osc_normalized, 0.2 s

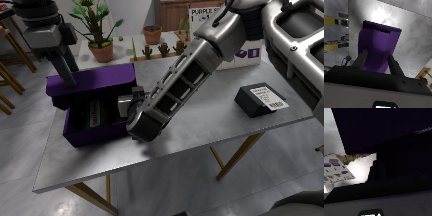R 501 -48 116, 94 -4 -35, 5 100 4, 2. L 493 111 225, 0 0 -100, 100 0 0, 58. Base. Camera 117 -23 437, 66 -20 -73, -28 -96 0

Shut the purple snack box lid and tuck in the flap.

[0.000, 0.000, 0.000, 0.000, 0.000, 0.000, 1.00, 0.061, -0.002, -0.131, 0.000, 0.000, 0.000, -0.06, 0.000, 0.000, 0.000]
